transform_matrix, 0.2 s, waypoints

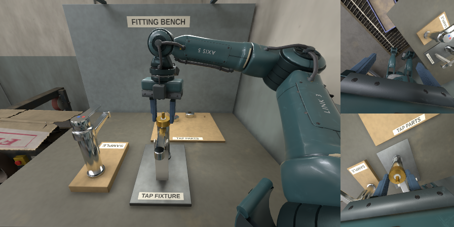R 429 -264 169, 0 1 -100, -74 -68 -1, 44. L 391 142 336, 0 0 -100, 0 -100 0, 110. Base. Head -36 26. Camera 104 -54 370, 73 -53 -43, -59 -81 0
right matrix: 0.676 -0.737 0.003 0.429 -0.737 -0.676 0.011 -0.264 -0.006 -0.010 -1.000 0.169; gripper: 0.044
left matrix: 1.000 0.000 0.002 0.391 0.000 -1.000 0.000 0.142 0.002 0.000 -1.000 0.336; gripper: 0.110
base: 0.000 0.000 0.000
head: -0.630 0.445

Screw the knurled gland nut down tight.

right matrix: 0.259 -0.966 0.002 0.429 -0.966 -0.259 0.015 -0.263 -0.013 -0.006 -1.000 0.169; gripper: 0.034
left matrix: 1.000 0.000 0.002 0.391 0.000 -1.000 -0.001 0.143 0.002 0.001 -1.000 0.336
